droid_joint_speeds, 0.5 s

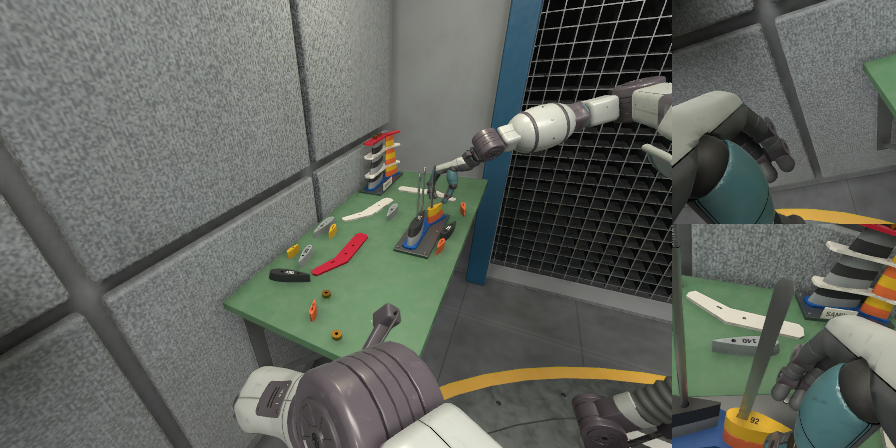R joints 125 104 -116 121 45 -51 81, 541 -601 915, 17 17 -97, 75 -67 2, 32, tips 21 32 153, 33 84 154, 9 85 154. L joints 106 72 -86 110 68 -49 50, 736 332 990, 2 -24 -97, -100 1 -2, 45, tips 21 -25 153, 33 -91 154, 9 -90 154. Torso joints 455. Base. Camera 587 525 1422, 28 -83 -49, -96 -28 -8

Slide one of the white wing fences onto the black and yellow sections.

[0.00, 0.02, 0.04, 0.01, 0.04, -0.02, -0.04, 0.70, 0.000, -0.011, 0.004, -0.002, 0.017, 0.004, -0.001, -0.011, -0.005, 0.00, 0.00, 0.00, 0.00, 0.00, 0.00, 0.00, 0.62, 0.000, 0.000, 0.000, 0.000, 0.000, 0.000, 0.000, 0.000, 0.000, 0.000, 0.000, 0.000, 0.000]
